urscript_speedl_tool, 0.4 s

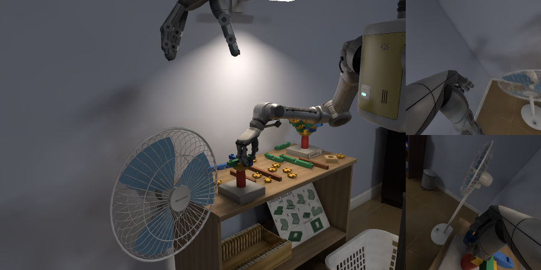R 170 462 1257, -1 100 -6, -83 -5 -55, 13, tips 16 35 134, 26 64 136, 8 64 135, -11 47 61. L 0 -2 624, 0 100 0, 100 0 -2, 104, tips 9 10 133, 25 -112 135, 6 -113 135, -11 -113 131. Base. Camera 629, -1 26 97, 100 5 0

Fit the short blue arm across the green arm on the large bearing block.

speedl(in_tool([0.000, 0.000, 0.000, 0.00, 0.00, 0.00]), a=5) # right
rq_move(220) # right
set_thumb([-0.010, -0.040, 0.013]) # right
set_index([0.005, 0.023, 0.008]) # right
set_middle([0.002, 0.022, 0.010]) # right
set_ring([0.000, 0.000, 0.000]) # right
speedl(in_tool([0.000, 0.000, 0.000, 0.00, 0.00, 0.00]), a=5) # left
rq_move(0) # left
set_thumb([0.000, 0.000, 0.000]) # left
set_index([0.000, 0.000, 0.000]) # left
set_middle([0.000, 0.000, 0.000]) # left
set_ring([0.000, 0.000, 0.000]) # left
set_base([0.000, 0.000, 0.000])
